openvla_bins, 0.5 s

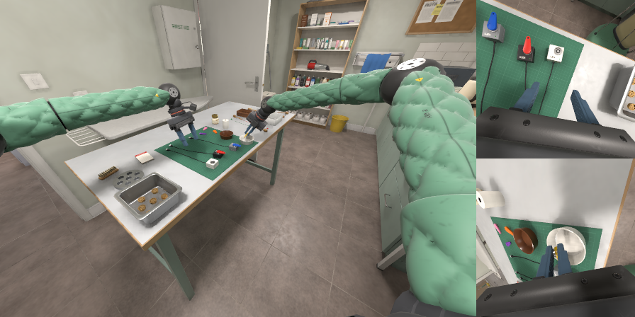R 58 -156 956, -49 57 66, 77 64 2, 9. L -222 -86 741, 30 86 41, -45 51 -74, 62. Camera 478, 0 -82 -57

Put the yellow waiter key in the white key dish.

123 149 146 128 128 128 17 128 128 128 128 128 128 144
